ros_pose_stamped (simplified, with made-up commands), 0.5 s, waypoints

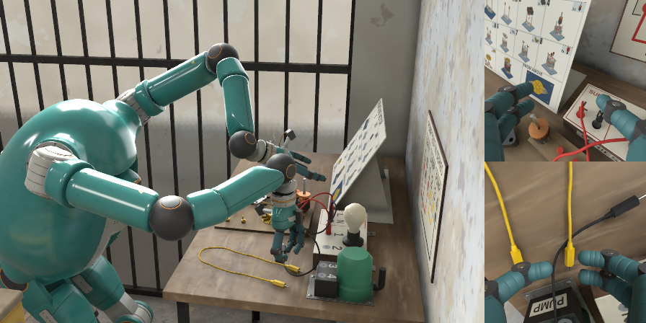R 611 -90 41, 10 -1 -100, 33 95 2, 26, tips 0 -22 130, 12 21 130, -12 21 130. L 639 146 178, 72 53 -46, 57 -82 -6, 74, tips 0 46 146, 12 -45 147, -12 -45 147. Base. Camera 777 -1304 778, -21 91 -37, 98 22 -1
right_pose: {position: {x: 0.6112, y: -0.0896, z: 0.0408}, orientation: {x: 0.166, y: 0.985, z: 0.002, w: 0.049}}
right_gripper: {position: 0.0265}
right_thumb: {thumb_x: 0.0000, thumb_y: -0.0223, thumb_z: 0.1298}
right_index: {index_x: 0.0115, index_y: 0.0213, index_z: 0.1302}
right_middle: {middle_x: -0.0115, middle_y: 0.0213, middle_z: 0.1302}
left_pose: {position: {x: 0.6394, y: 0.1460, z: 0.1785}, orientation: {x: -0.820, y: -0.239, z: -0.488, w: 0.178}}
left_gripper: {position: 0.0741}
left_thumb: {thumb_x: 0.0000, thumb_y: 0.0460, thumb_z: 0.1456}
left_index: {index_x: 0.0115, index_y: -0.0452, index_z: 0.1467}
left_middle: {middle_x: -0.0115, middle_y: -0.0453, middle_z: 0.1470}
base: {forward: 0.0000, left: 0.0000, turn_left: 0.000}

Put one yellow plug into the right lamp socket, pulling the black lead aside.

right_pose: {position: {x: 0.6181, y: -0.0764, z: 0.0086}, orientation: {x: 0.161, y: 0.986, z: 0.002, w: 0.049}}
right_thumb: {thumb_x: 0.0000, thumb_y: -0.0223, thumb_z: 0.1299}
right_index: {index_x: 0.0115, index_y: 0.0215, index_z: 0.1303}
right_middle: {middle_x: -0.0115, middle_y: 0.0215, middle_z: 0.1303}
left_pose: {position: {x: 0.6393, y: 0.1457, z: 0.1784}, orientation: {x: -0.820, y: -0.239, z: -0.488, w: 0.178}}
left_gripper: {position: 0.0740}
left_thumb: {thumb_x: 0.0000, thumb_y: 0.0455, thumb_z: 0.1454}
left_index: {index_x: 0.0115, index_y: -0.0442, index_z: 0.1464}
left_middle: {middle_x: -0.0115, middle_y: -0.0451, middle_z: 0.1471}
base: {forward: -0.0001, left: 0.0000, turn_left: 0.000}
